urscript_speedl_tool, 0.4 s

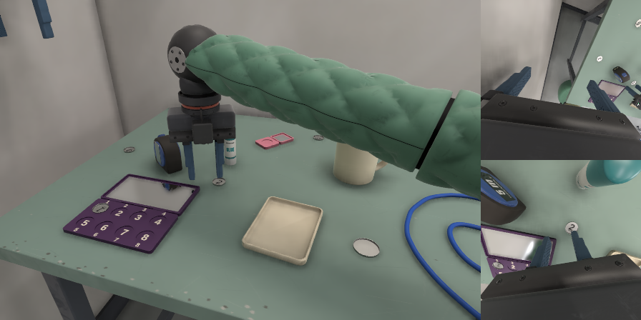R -69 298 494, 0 100 0, 99 0 14, 40. L -448 72 683, 0 100 0, 97 0 -25, 110. Camera 1131, -1 49 87, 100 1 0

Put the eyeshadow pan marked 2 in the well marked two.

speedl(in_tool([0.016, 0.053, 0.040, -0.01, -0.01, 0.06]), a=5) # right
rq_move(162) # right
speedl(in_tool([0.000, 0.000, 0.000, 0.00, 0.00, 0.00]), a=5) # left
rq_move(0) # left
